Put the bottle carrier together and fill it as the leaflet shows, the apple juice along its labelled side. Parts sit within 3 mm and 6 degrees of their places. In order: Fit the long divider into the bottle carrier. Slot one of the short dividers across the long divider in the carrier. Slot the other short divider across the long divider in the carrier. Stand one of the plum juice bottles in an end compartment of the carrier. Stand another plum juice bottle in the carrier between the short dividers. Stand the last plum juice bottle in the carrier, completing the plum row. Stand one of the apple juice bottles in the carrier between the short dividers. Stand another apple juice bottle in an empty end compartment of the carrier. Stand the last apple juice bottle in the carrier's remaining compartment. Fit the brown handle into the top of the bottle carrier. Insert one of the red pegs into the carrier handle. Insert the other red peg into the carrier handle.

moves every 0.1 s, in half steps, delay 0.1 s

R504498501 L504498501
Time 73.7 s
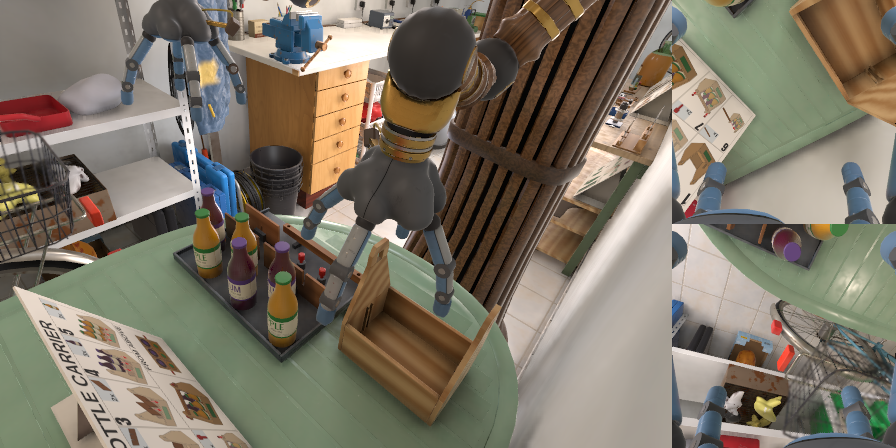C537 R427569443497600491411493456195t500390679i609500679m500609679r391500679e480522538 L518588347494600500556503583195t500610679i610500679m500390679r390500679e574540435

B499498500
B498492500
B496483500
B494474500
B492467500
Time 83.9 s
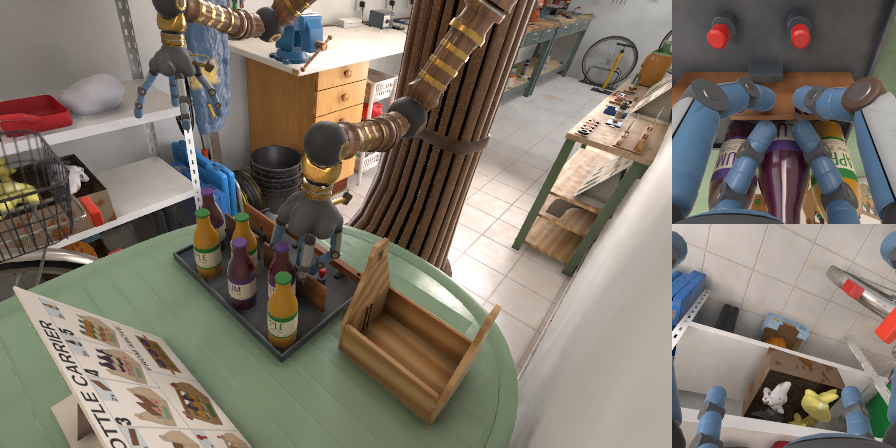C537 R393609518497600491411493456195t500390679i609500679m500609679r391500679e446561613 L492642399489599488599512504029t500525679i524500678m500476679r476500679e555588495

hold
hold
hold
Lt500495500i496500500m500504500r504500500
hold
Lt500495500i496500500m500505500r505500500
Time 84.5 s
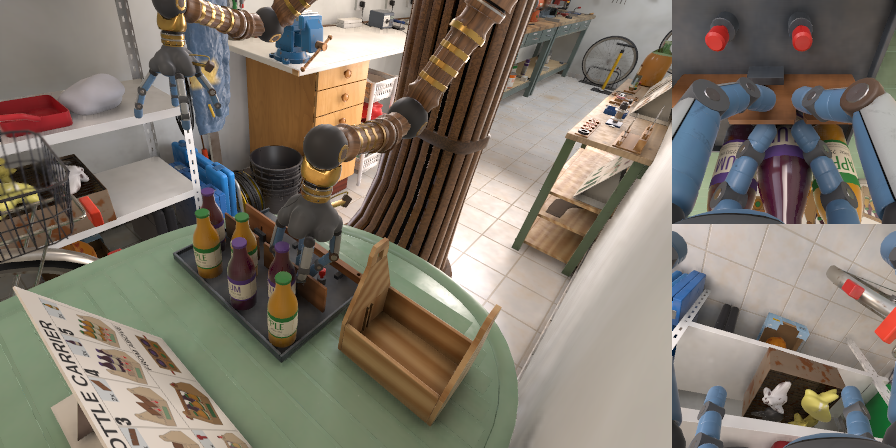C537 R393609518497600491411493456195t500390679i609500679m500609679r391500679e446561613 L492643399488599488599512504023t500521679i522500679m500478679r478500679e556588495

Lt500495500i495500500m500505500r505500500
Lt500495500m500505500r505500500
Lt500495500i495500500m500505500r505500500
Li495500500m500505500r505500500
Lt500500499i495500500m500500499r500500499
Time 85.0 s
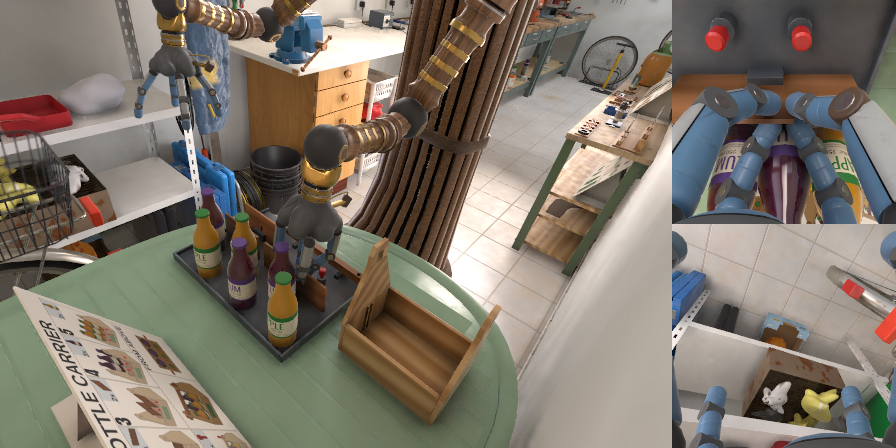C537 R393609518497600491411493456195t500390679i609500679m500609679r391500679e446561613 L492643399488599488599512504013t500515680i516500679m500483680r483500680e556588495

Lt500498499i498500499m500503499r503500499
Lt500493496i493499495m501509495r509501495
Lt500488494i487499491m501516491r516501491
Lt500487493i484499490m501519489r519501489
L504492499i486498492m502517490r518503490
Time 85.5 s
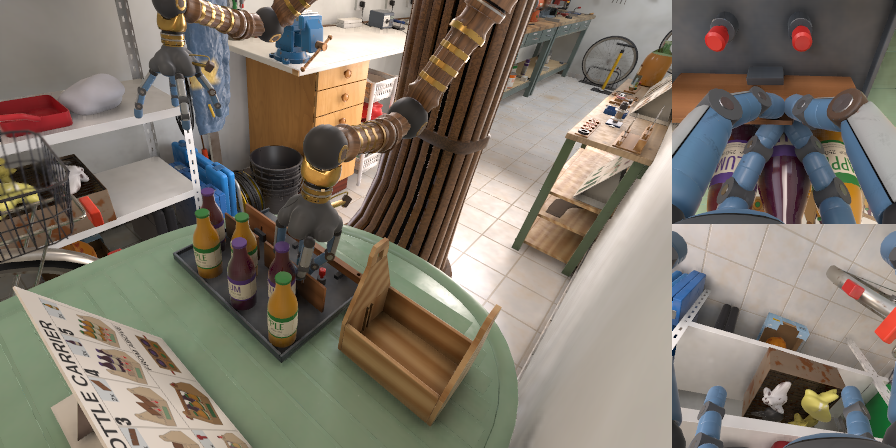C537 R393609518497600491411493456195t500390679i609500679m500609679r391500679e446561613 L492643399489599488599512504007t500513678i512501677m498486678r486498678e556588495

L502480498r517504490
L502466498
L504450499i488497493r517505490
L509438495e472486495
L514426488500504500500e467482490
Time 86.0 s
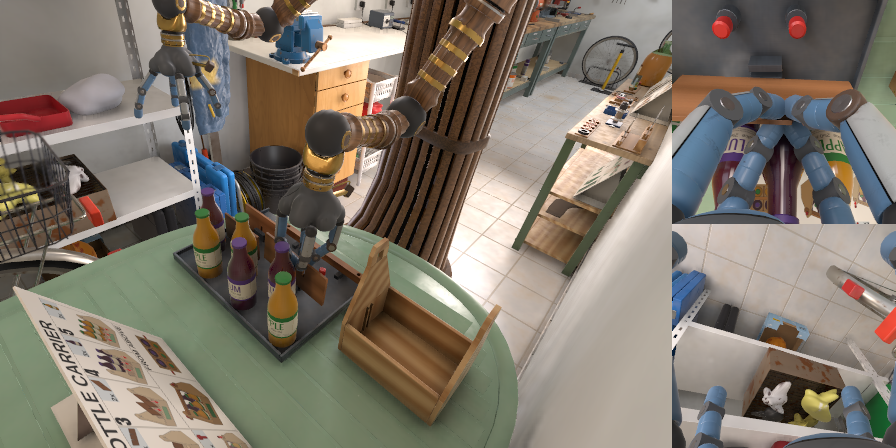C537 R393609518497600491411493456195t500390679i609500679m500609679r391500679e446561613 L493632398488599488599512504006t500513678i512502677m498487678r486498678e553587494

L519420481500506500500e466482482
L522420475500504502500i488496493m504516491r516506490e465480476
L527418470500504500500e464476470
L533414463500504500500e462472463
L538416456e459468455
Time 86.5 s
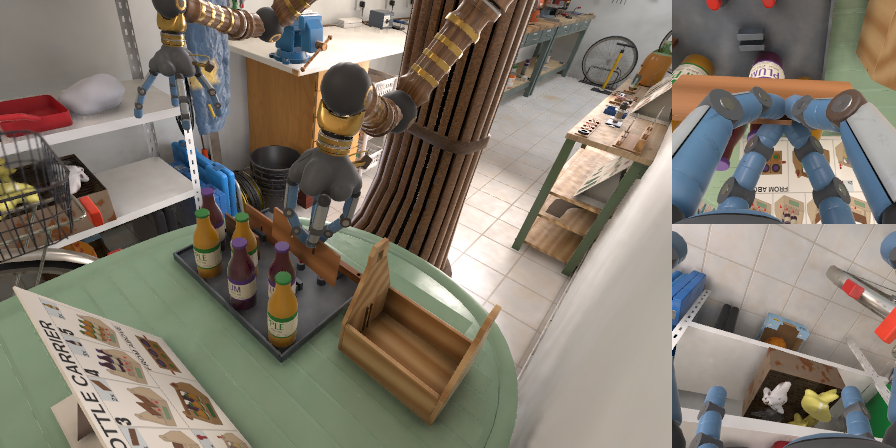C537 R393609518497600491411493456195t500390679i609500679m500609679r391500679e446561613 L499609391487598488599513499006t500513678i512502677m498487678r486498678e544582488

L545424449500498500500i488495493r516507490e462466449
L553440440502492498500e467464442
L562458431503486496500e474466439
L567476428503480496500e484470439
L571494429503476496500t499489494i488494493r516508490e491474442
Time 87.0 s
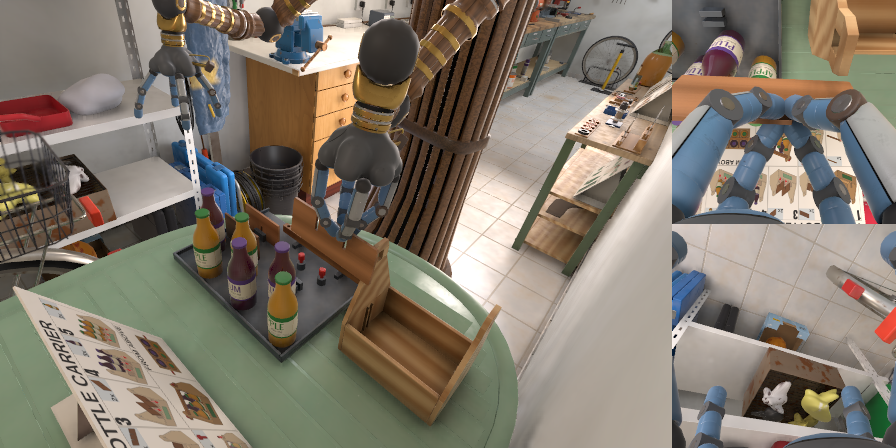C537 R393609518497600491411493456195t500390679i609500679m500609679r391500679e446562613 L513595373490599489599511509006t500513678i512501677m498487678r486498678e537573473

L574508431505474497500
L576520436505474497500
L579532442503474496500
L579542452503472496500t499489493i488493493m505515491r517509490
L578554468502474498500e518502479
